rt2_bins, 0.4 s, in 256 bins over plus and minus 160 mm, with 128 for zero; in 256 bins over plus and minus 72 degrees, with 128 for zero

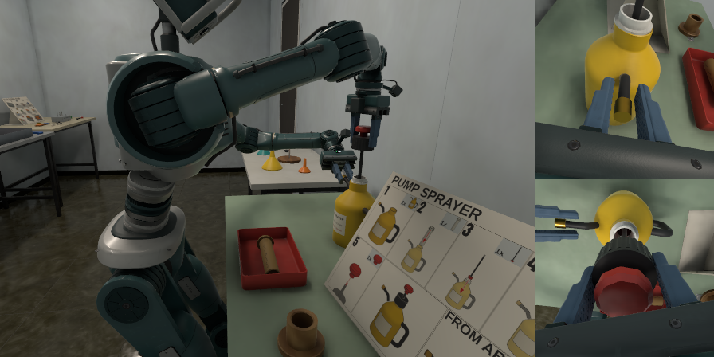R 510 62 301, -1 -1 -100, 36 -93 0, 57. L 510 155 165, -2 -91 -42, -100 2 -1, 24. Base. Camera 132 -750 448, 14 95 -29, 99 -14 1

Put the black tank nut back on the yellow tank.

0 128 128 76 128 128 128 148 128 128 128 128 128 128 238 128 128 128
